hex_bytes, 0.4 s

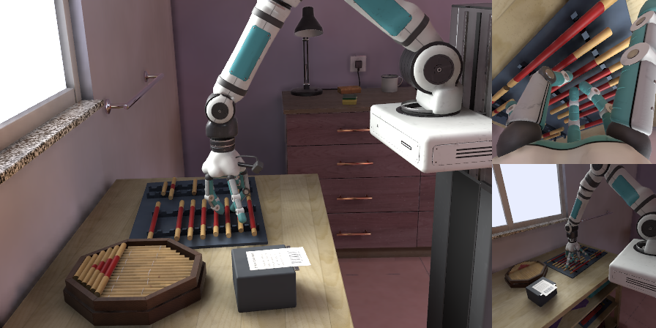R -73 536 1311, 0 100 0, -100 0 -5, 18, tips 0 -17 146, 111 -36 131, 10 13 146, -10 14 147, -112 -36 130. Base. Camera 588, -1 31 95, 100 4 0

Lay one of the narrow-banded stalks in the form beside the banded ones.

80280C8DE800800800E2C800800800800800800800800800800800800800800800800800800
